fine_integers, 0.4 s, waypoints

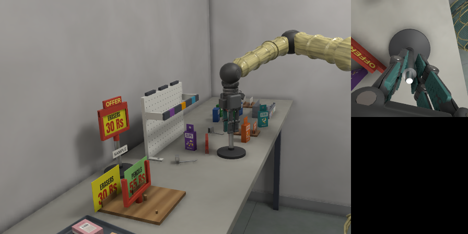R 572 -320 117, 0 0 -100, -57 82 0, 17. Base. Camera 547 1018 539, 18 -95 -26, -98 -18 -6
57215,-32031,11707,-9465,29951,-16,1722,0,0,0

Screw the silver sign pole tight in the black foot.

57330,-32017,11317,3670,31126,44,0,37,0,0
